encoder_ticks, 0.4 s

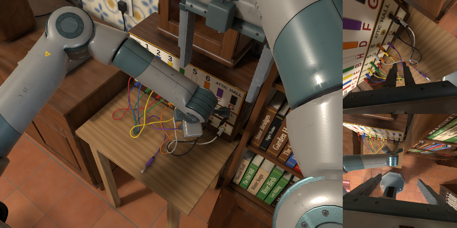R joints 143 13 -104 66 -42 110 -128, 530 -62 549, 0 0 -100, 6 -100 0, 128. L joints 114 11 -118 96 -87 85 38, 651 89 142, 26 37 -89, -60 -67 -45, 20. Torso joints 522. Base. Camera 183 -230 917, 48 37 -79, 64 -77 3
3675,2192,869,2797,1569,3302,597,128,3346,2168,709,3135,1053,3011,2486,20,522,0,0,2048

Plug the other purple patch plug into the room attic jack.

3675,2192,869,2798,1569,3302,597,128,3306,2290,776,3146,1159,3035,1880,20,522,0,0,2048
